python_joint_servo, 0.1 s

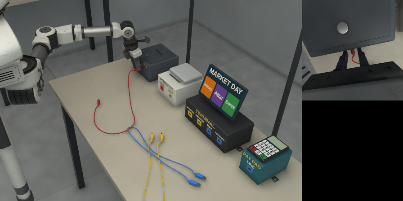R joints -64 93 91 85 91 78 159, 822 210 59, 19 0 -98, 0 -100 0, 30. Torso joints 607. Base. Camera 102 -1110 1006, 41 67 -61, 85 -52 0
arm.servo_j([-1.118, 1.616, 1.592, 1.486, 1.591, 1.369, 2.769])
arm.gripper.move(0.030)
torso.move(0.607)
base.move(0.000, 0.000, 0.000)

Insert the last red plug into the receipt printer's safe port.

arm.servo_j([-1.179, 1.660, 1.553, 1.571, 1.552, 1.406, 2.746])
